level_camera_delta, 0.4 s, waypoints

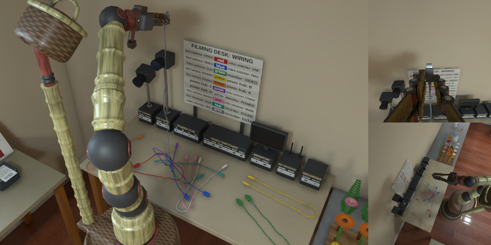R -84 547 1274, 49 35 80, 85 0 -52, 16. Base. Camera 2271, -1 63 78, 100 1 0

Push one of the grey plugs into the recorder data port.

R501517502501500499484 B500500500
